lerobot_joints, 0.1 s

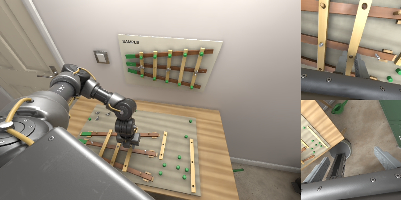R joints -29 140 46 109 -77 41 146, 453 -358 539, 0 0 -100, 0 -100 0, 110. L joints 66 49 -109 121 -64 -33 0, 329 307 73, 1 0 -100, 39 -92 1, 19. Torso joints 925. Base. Head 33 47. Camera 118 43 781, 58 37 -73, 54 -84 0
{"right_j1.pos": -29.2, "right_j2.pos": 140.1, "right_j3.pos": 45.5, "right_j4.pos": 109.3, "right_j5.pos": -77.3, "right_j6.pos": 40.6, "right_j7.pos": 146.1, "right_grip.pos": 100, "left_j1.pos": 65.5, "left_j2.pos": 49.3, "left_j3.pos": -109.2, "left_j4.pos": 121.1, "left_j5.pos": -63.5, "left_j6.pos": -32.9, "left_j7.pos": -0.2, "left_grip.pos": 17, "t1.pos": 924.6, "forward.pos": 0.0, "left.pos": 0.0, "turn_left.pos": 0.0, "pan.pos": 32.7, "tilt.pos": 46.6}

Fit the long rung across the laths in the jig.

{"right_j1.pos": -29.3, "right_j2.pos": 140.1, "right_j3.pos": 45.6, "right_j4.pos": 109.3, "right_j5.pos": -77.3, "right_j6.pos": 40.6, "right_j7.pos": 146.1, "right_grip.pos": 100, "left_j1.pos": 63.9, "left_j2.pos": 49.2, "left_j3.pos": -109.1, "left_j4.pos": 118.9, "left_j5.pos": -61.6, "left_j6.pos": -33.4, "left_j7.pos": -2.8, "left_grip.pos": 0, "t1.pos": 924.6, "forward.pos": 0.1, "left.pos": 0.0, "turn_left.pos": 0.0, "pan.pos": 32.7, "tilt.pos": 46.6}
